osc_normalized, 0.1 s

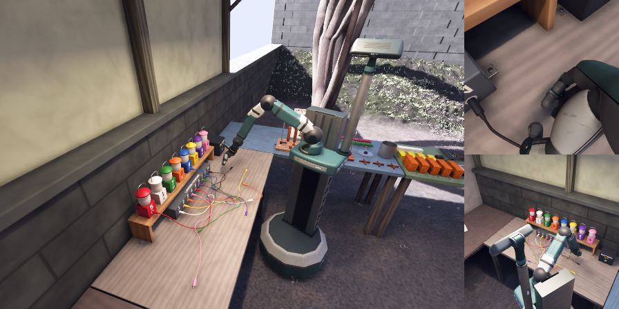R 310 -538 828, 62 1 -78, -57 -68 -46, 14, tips 18 27 106, 17 67 108, 6 43 74. Base. Camera 1326 435 1752, -65 -56 -51, -66 75 2

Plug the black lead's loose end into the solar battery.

[-0.063, 0.008, -0.005, -0.081, 0.093, 0.186, 0.71, 0.000, 0.000, 0.000, 0.000, 0.000, 0.000, 0.000, 0.000, 0.000, 0.000, 0.000, 0.000]
